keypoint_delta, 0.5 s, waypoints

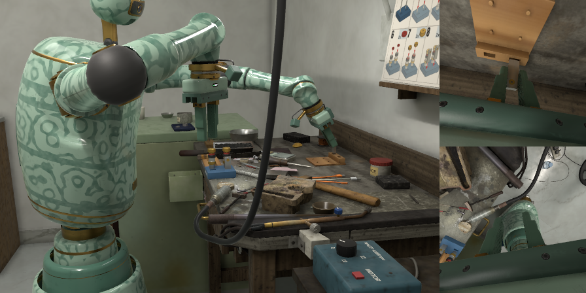R -31 179 935, 1 100 -1, -52 0 -85, 32. L 372 315 1436, 49 87 6, -12 -1 99, 17. Base. Camera 376, -1 22 98, 100 2 0

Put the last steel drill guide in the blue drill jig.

R499501500501500500502500500 L462420469492500512500500532 B500500501
